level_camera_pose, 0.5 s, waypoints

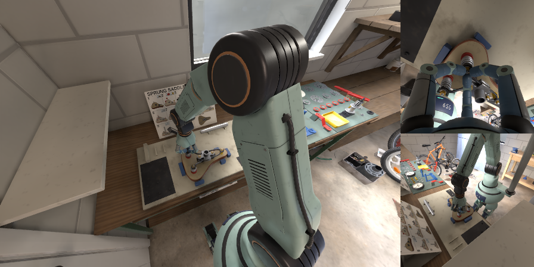R -67 600 375, 0 100 0, 85 0 52, 8, tips 0 -12 132, 8 9 132, -11 6 132. Base. Head -22 51. Camera 709, 0 77 63, 100 0 0
R483650344500600500585500552008t500500500i500500500m500500500 B500500500 E500500

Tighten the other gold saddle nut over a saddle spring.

R483651344500600500593500538000t500515488i480492483m515486485
